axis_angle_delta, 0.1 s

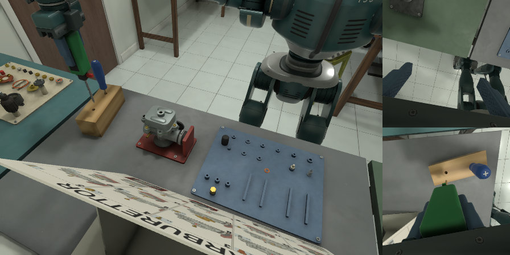R 472 -594 257, 1 1 -100, -99 -13 -1, 42. L 331 366 308, 0 0 -100, 0 -100 0, 110. Base. Camera 861 -113 563, -63 -25 -73, -37 93 0

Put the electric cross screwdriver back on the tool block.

right position: -0.2 -1.5 -1.1; rotation: -0.29 -0.01 0.96 2.0; gripper: 3.2
left position: 0.0 0.0 0.0
base: 0.0 0.0 0.0
